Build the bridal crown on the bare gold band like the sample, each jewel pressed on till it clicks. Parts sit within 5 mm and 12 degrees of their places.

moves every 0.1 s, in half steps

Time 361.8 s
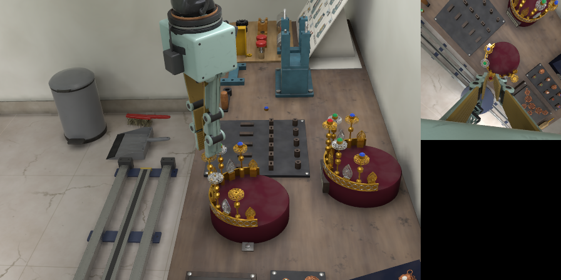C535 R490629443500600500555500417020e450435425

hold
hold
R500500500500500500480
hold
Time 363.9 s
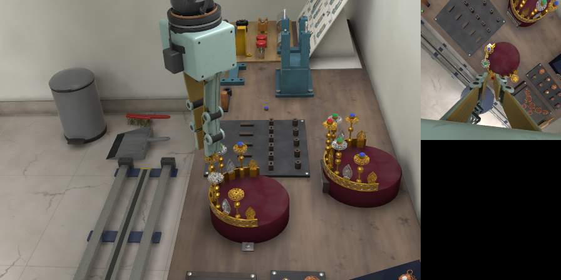C535 R490629444500600500555500417025e450435426

R498468549500502500500
R499472583
R501482603500506500500
R498490607501508502500
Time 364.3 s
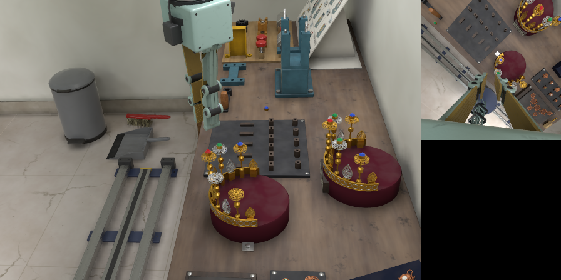C535 R490623461501600499553499415025e444433434

R499498608503508501500
R500504610503510501500
R500508610504510500500
R498512611504510500500
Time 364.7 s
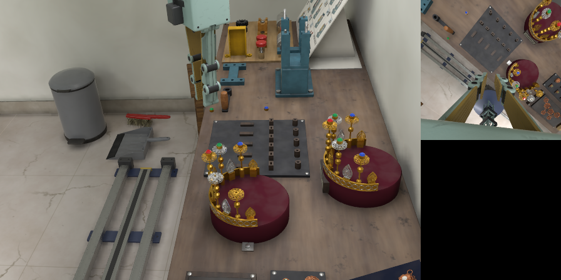C535 R490624485500600498547498412025e441438447

R497516609504512500500
R499518608504512500500
R500522606504512500500
R500526606504512500500
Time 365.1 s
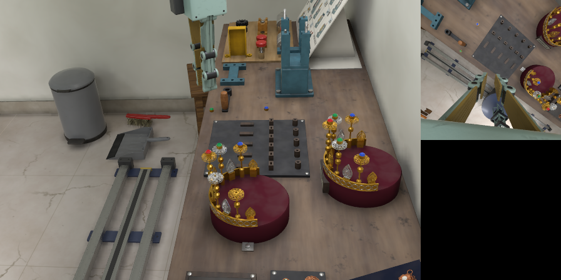C535 R489628508500600498538498408025e441445462

R498532607504512500500
R499536604504512500500
R500544601506510499500
R500552598506510499500
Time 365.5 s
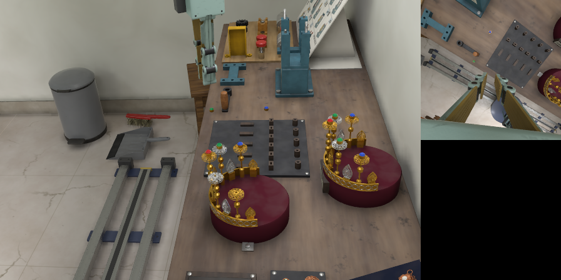C535 R489636529499600498531498405025e441456476

R499560592503510498500
R500566585503508498500
R501574571506506499500
R502578552506506499500
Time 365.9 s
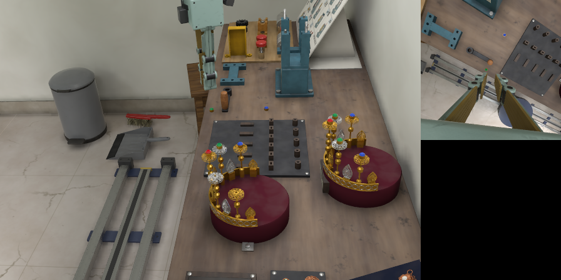C535 R489651546499600498525498403025e443471490

R501572534
R500560521
R501540506
R502526499
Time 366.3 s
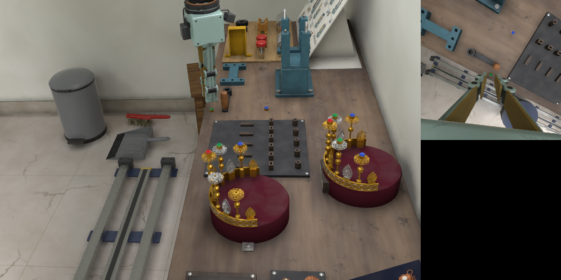C535 R489662550500600499524499403025e446481496

R502512499
hold
R500500500
hold
